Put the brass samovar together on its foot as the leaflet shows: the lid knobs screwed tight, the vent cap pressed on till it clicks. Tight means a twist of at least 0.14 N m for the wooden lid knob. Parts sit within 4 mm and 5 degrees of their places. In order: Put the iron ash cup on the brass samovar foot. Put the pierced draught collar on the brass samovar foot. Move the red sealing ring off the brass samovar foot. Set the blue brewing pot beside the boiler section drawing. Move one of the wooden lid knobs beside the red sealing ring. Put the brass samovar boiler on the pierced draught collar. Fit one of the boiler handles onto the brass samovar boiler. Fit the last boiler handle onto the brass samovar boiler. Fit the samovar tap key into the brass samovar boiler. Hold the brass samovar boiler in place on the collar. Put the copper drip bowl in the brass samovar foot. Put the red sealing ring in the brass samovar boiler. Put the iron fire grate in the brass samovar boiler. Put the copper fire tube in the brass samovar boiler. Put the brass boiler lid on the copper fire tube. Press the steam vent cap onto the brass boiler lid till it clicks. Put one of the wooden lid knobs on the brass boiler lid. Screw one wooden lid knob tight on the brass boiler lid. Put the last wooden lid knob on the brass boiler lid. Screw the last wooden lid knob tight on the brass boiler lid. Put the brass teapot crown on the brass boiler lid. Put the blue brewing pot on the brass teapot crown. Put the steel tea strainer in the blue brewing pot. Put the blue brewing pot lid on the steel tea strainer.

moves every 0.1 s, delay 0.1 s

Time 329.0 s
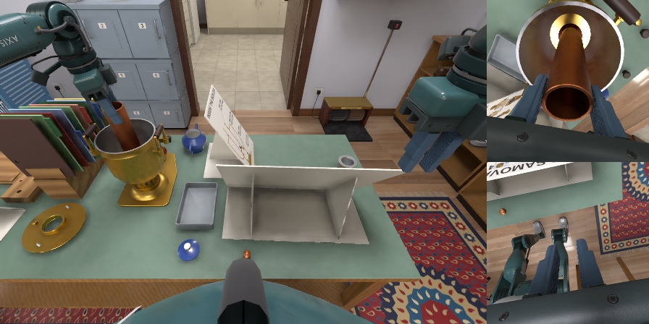C546 R565563306500600500600500502022e626529270 L417583370514599506460499592050e396531292 E500545

hold
L500498500
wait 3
L500500500
L500502500
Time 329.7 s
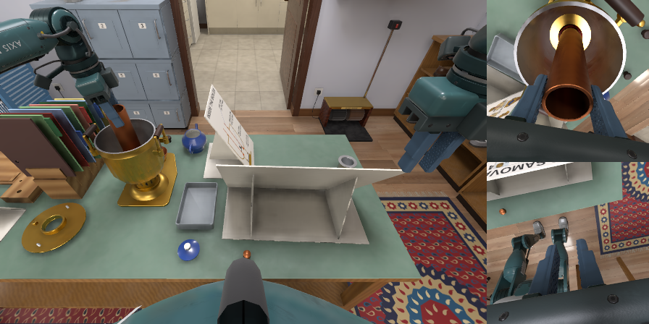C546 R565563306500600500600500502022e626529270 L417584370514599506460500592050e396532293 E500545

L500504499
L501505499
L500505499
L500505500
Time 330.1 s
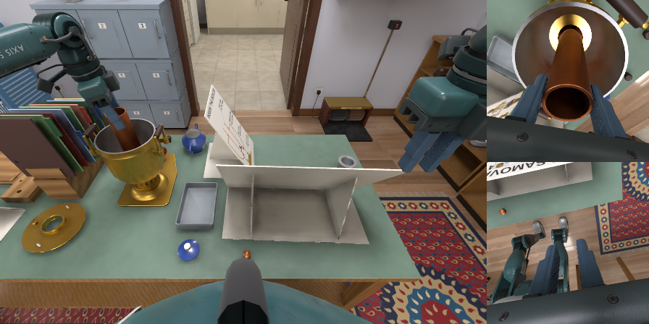C546 R565563306500600500600500502022e626529270 L417586370514599506460499592050e396533293 E500545

L500506500
L500508500
hold
hold
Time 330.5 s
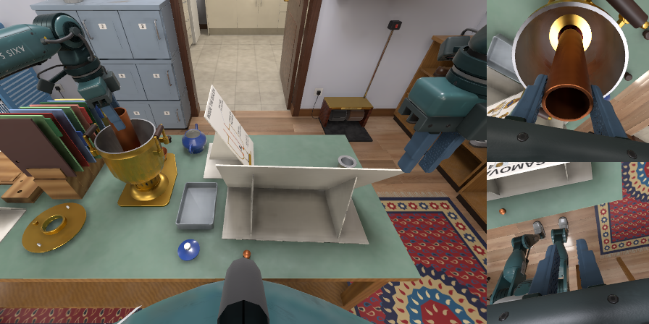C545 R565563306500600500600500502022e626529270 L417586370514599507460499592050e396533293 E500545

L500505500
L500501500
L500498500
L500495500
hold
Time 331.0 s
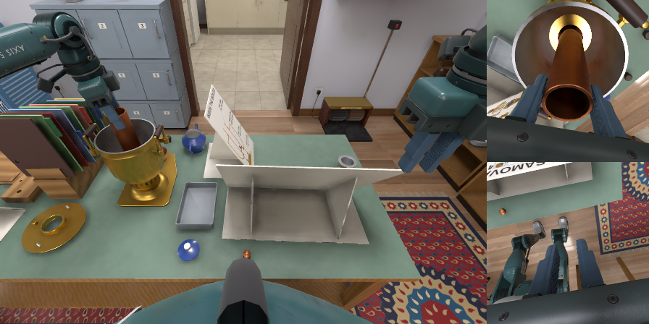C546 R565563306500600500600500502022e626529270 L417586369514599506460500592050e396533293 E500545

hold
hold
hold
L500500499
L500502499
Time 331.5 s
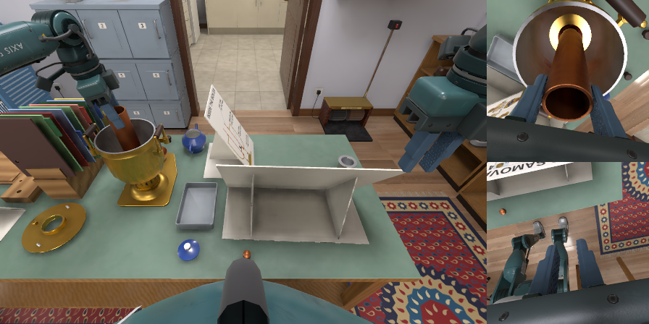C546 R565563306500600500600500502022e626529270 L417585369514599506460500592050e396533293 E500545

L500504500
L500505500
L500506500
L500508500
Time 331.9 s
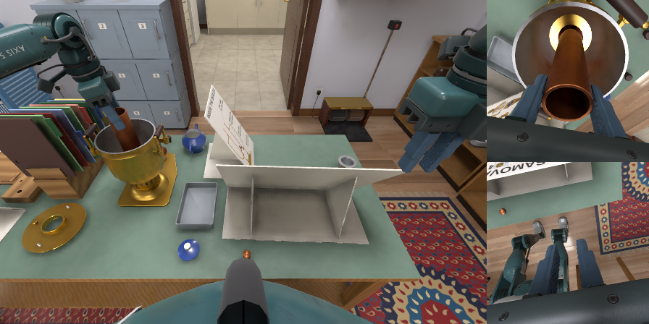C545 R565563306500600500600500502022e626529270 L417586370514599506460500592050e396533293 E500545

hold
hold
L499502500500500499500
L500496499
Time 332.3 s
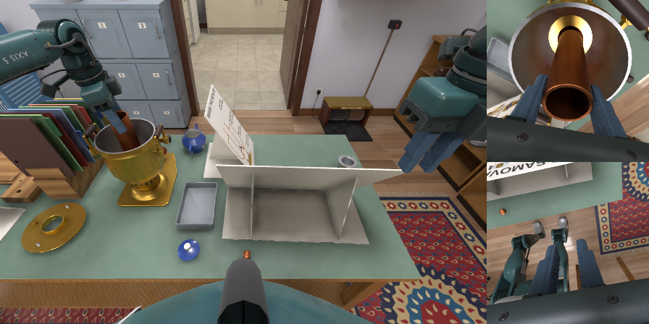C546 R565563306500600500600500502022e626529270 L417589369514599506460500592050e396534292 E500545

L500494499
L501494500
L500494501
hold
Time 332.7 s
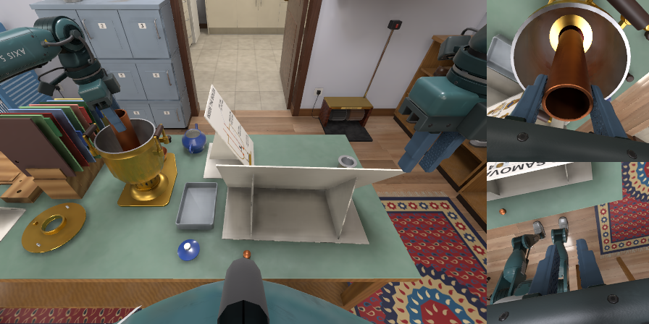C546 R565563306500600500600500502022e626529270 L417588369514599506460500592050e396534292 E500545

hold
L501498499
hold
hold
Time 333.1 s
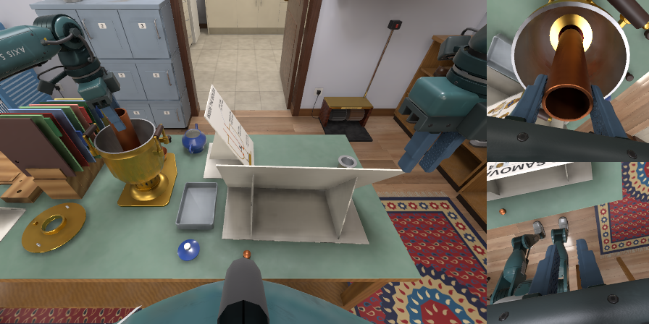C546 R565563306500600500600500502022e626529270 L417587369514599506460500592050e396534293 E500545

hold
L499499500
L498499499
L498500499
L499502500
L500504500500500501500
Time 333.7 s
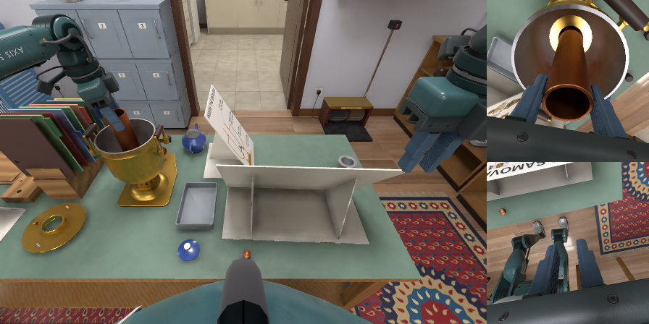C546 R565563306500600500600500502022e626529270 L417587369514599506460500592050e396534292 E500545

L501506500
L500509500
L500512500
L500514500
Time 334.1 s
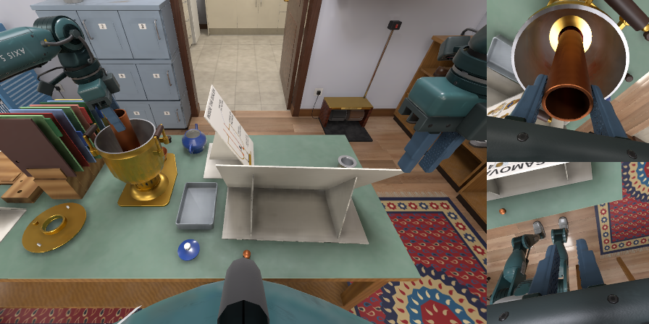C545 R565563306500600500600500502022e626529270 L417587370514599506460500592050e396534293 E500545

L500516500
hold
hold
L500513501
L500510501
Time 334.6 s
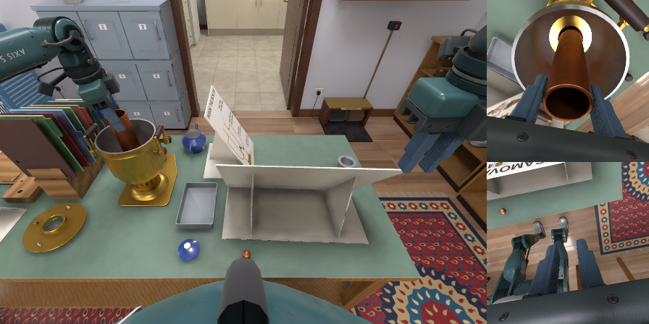C545 R565563306500600500600500502022e626529271 L417587370514599507460499592050e396534293 E500545

L500506501e500498499
L500502500
L500498500
L500496500
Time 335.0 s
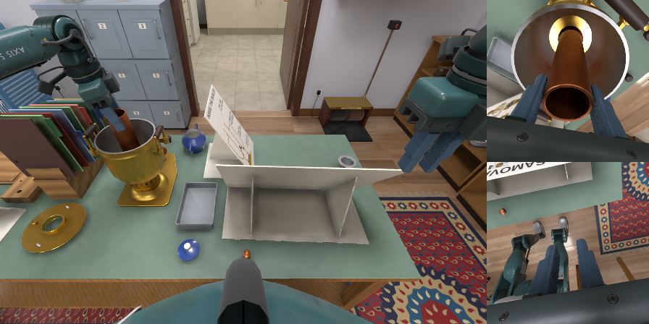C546 R565563306500600500600500502022e626529270 L417587369514599506460500592050e396533293 E500545

hold
L500496500
hold
hold
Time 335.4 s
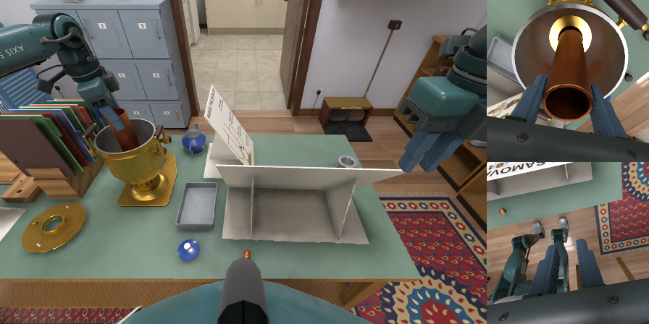C546 R565563306500600500600500502022e626529270 L417586369514599506460500592050e396533293 E500545

L501499500
L502499500
L502499500
hold
L501500500
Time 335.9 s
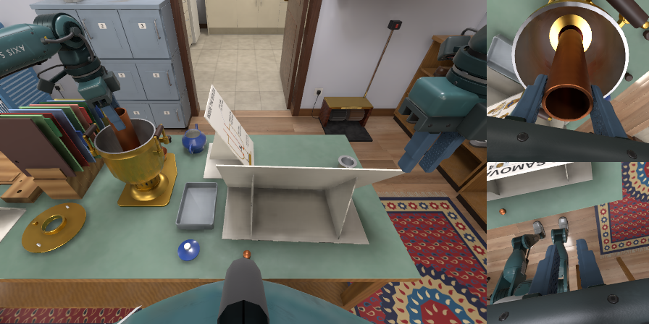C546 R565563306500600500600500502022e626529270 L417587370513599506460500592050e396533293 E500545

L500501500
L500502500
L500502500
L500503499501500499500
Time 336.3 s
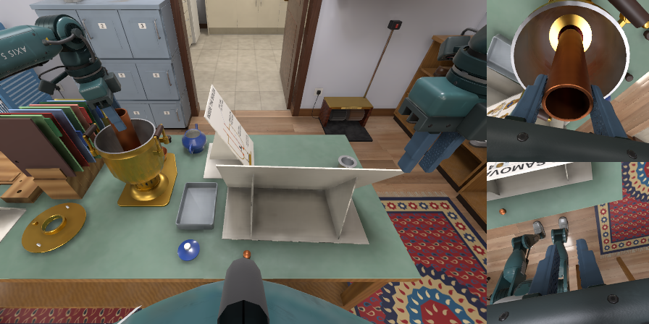C546 R565563306500600500600500502022e626529270 L418587370513599506460500592050e396533293 E500545

L500504499
hold
hold
L501502501
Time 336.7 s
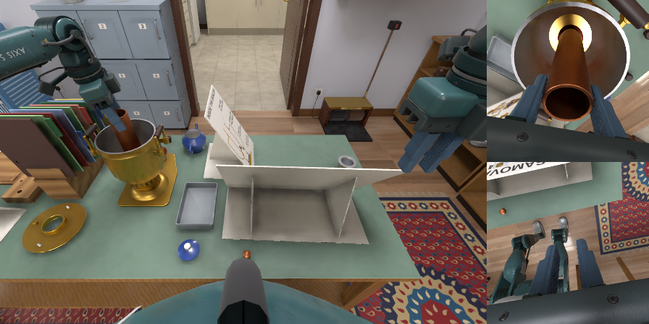C546 R565563306500600500600500502022e626529270 L417587370514599507460499592050e396533293 E500545

L501500500
L500498500
L500496500
L500495500
